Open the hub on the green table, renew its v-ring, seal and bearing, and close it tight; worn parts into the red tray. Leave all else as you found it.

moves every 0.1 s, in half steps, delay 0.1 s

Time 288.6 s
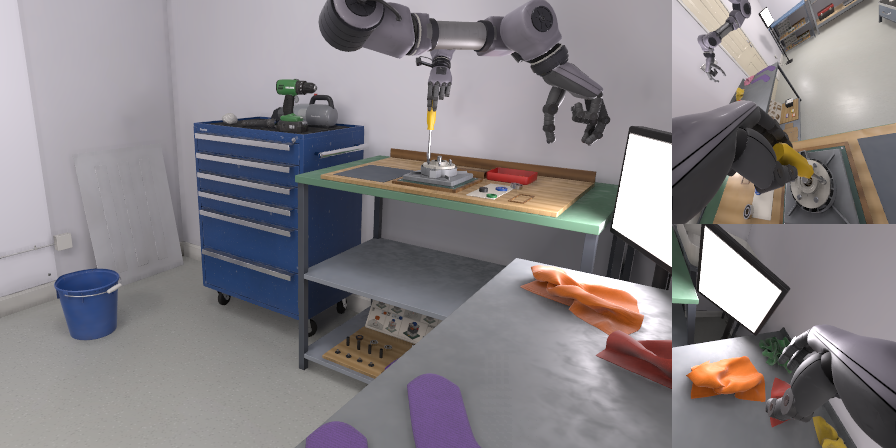C517 R614530503500600500600500499053t515513624i524581625m505581626r489540566l473538559e509480490 L584532713496600499519501598021t513475624i522439625m505438625r488457555l472460551e528471695

L501498498
hold
Lt507462484m500520489
L500502500499500497500
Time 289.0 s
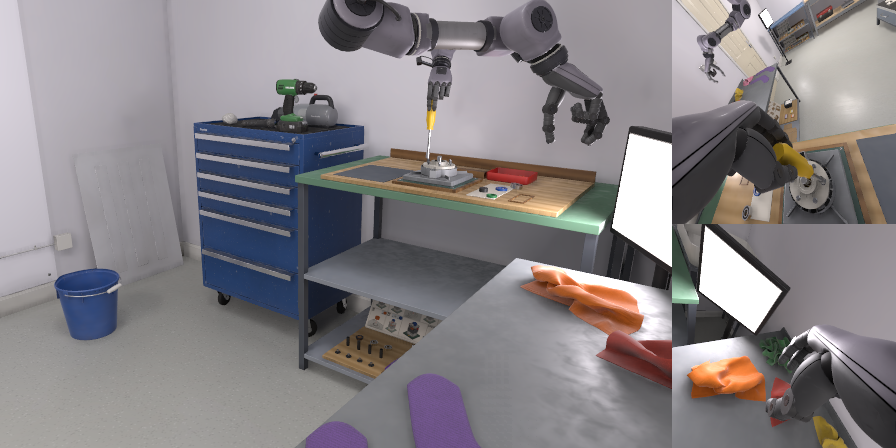C517 R614530503500600500600500499053t515513624i524581625m505581626r489540566l473538559e509479490 L584532713495600500520502598021t513475624i522439625m505438625r488457555l472460551e529471694

L500504500
L500506500
L501506498500496500500
L498508499500460500500
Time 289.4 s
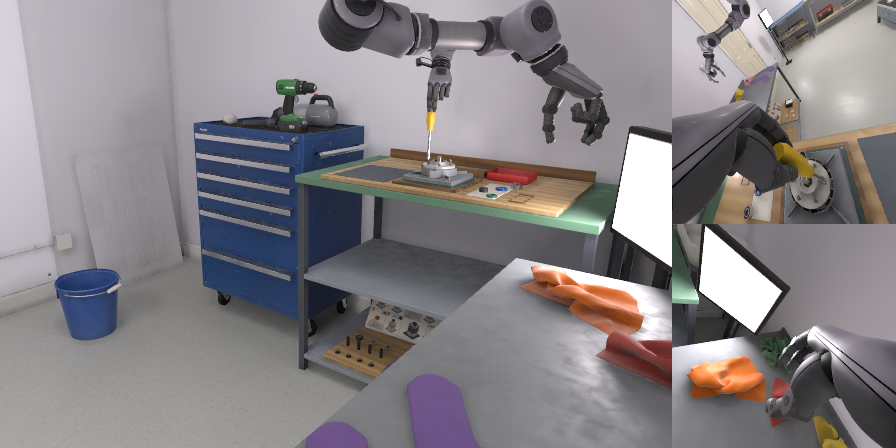C517 R614530503500600500600500499053t515513624i524581625m505581626r489540566l473538559e509479490 L584533713496600499520502598021t514475624i522439625m505439625r488457555l472460551e529471694

L497508501501412498500
L495508502500384500500
L496506498498378499500
L497506497498380499500
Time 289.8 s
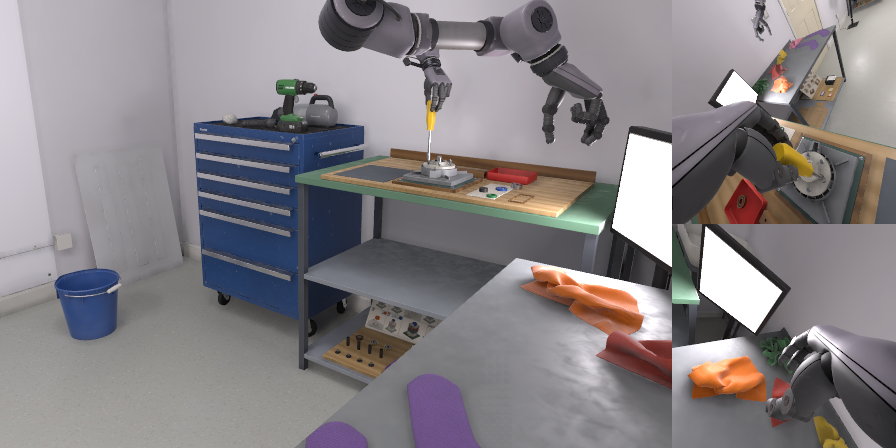C517 R614530503500600500600500499053t515513624i524581625m505581626r489540566l473538559e509479490 L585533713497600498458501591021t514475624i522439625m505439624r488457555l472460551e512469701

L495508498501388498500
L496508498501392498500
L496508498499400497500
L495506496499400497500
